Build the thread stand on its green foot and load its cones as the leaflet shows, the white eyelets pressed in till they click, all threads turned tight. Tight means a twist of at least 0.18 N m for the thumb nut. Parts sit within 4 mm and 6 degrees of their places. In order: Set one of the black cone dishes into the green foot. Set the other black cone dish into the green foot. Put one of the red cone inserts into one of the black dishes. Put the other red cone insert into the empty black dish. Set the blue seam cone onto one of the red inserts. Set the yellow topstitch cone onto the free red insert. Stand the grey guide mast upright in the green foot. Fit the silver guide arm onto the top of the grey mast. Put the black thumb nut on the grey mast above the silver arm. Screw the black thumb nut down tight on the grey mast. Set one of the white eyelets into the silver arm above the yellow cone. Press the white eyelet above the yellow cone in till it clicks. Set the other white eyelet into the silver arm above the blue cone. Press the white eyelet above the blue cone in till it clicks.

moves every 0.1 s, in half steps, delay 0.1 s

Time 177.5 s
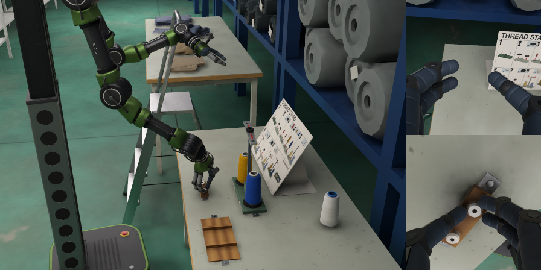C526 R495755652500600500431500428015t500484645i512514647m488517646e414647649 L519657775582557504505499400035t500527646i512474646m488474647e391645767

Rt500499500i500501500m500496501
R497496500i500501500
R497474500t500501499i500498499m500501500
R501448502t500506499i500495499m500499499
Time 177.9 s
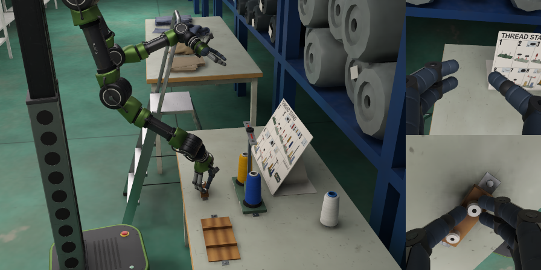C526 R495754652500600500431500428014t500483646i512514647m488514647e414647649 L519657775582557504505499400035t500527646i512474646m488474647e391645767

R508414509t500505499
R516390518
R524376527m500498499
R532374533
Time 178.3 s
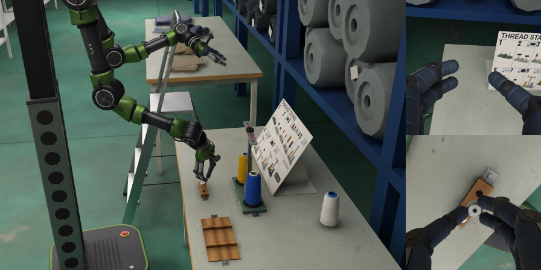C526 R497739654501600500431500428011t500485645i512513647m488514647e407649651 L519657775582557504505499400035t500527646i512474646m488474647e391645767

R540376537500500500500
R547378536i500495498
R553380536t500504499
R557382535
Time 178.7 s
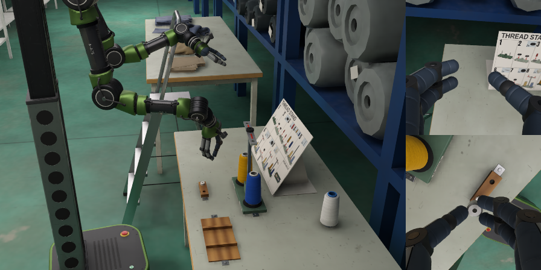C526 R505717660501600499431500428011t500485645i512513647m488514646e406649652 L519657775582557504505499400035t500527646i512474646m488474647e391645767

R563384535500500497500
R566388533
R572392530t500503499i500496499m500499500
R579396526
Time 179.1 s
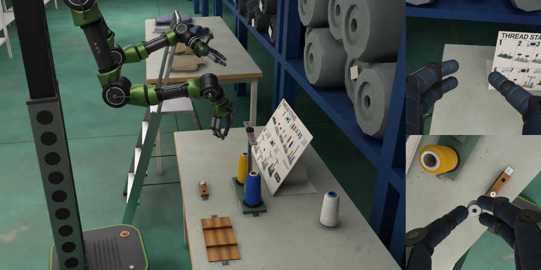C526 R517697666502600499431501428011t500485646i512513647m488513646e415647653 L519657775582557504505499400035t500527646i512474646m488474647e391645767

R589402520
R595416515
R589454507
R571492502
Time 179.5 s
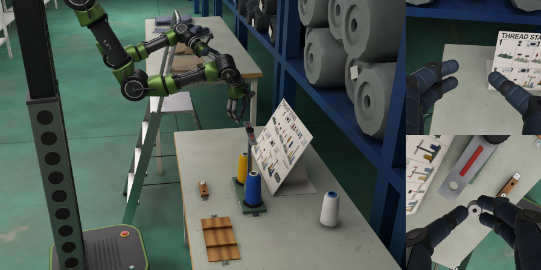C526 R533681670502600499431501428011t500485646i512513647m488514646e432641654 L519657775582557504505499400035t500527646i512474646m488474647e391645767

R541510498
hold
hold
hold
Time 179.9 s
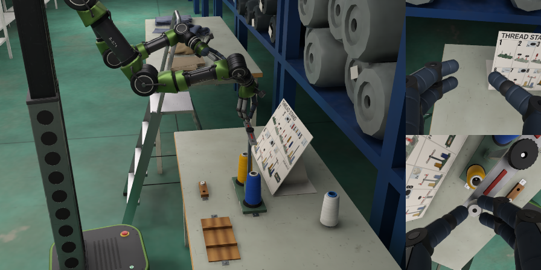C526 R541682670502600499431501428011t500485646i512513647m488514646e441637654 L519658775582557504505499400035t500527646i512474646m488474647e391645767

hold
R496502501
R494504500
R494508500
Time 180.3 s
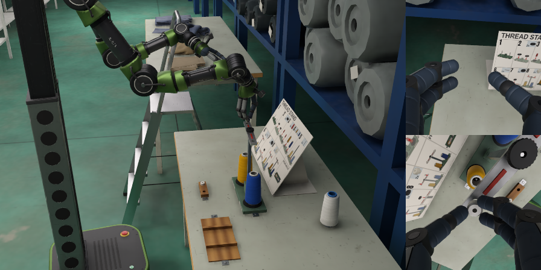C526 R540682670502600499431501428011t500485646i512513647m488514646e441637654 L519657775582557504505499400035t500527646i512474646m488474647e391645767

R496508498
R497510500
R497510500
hold
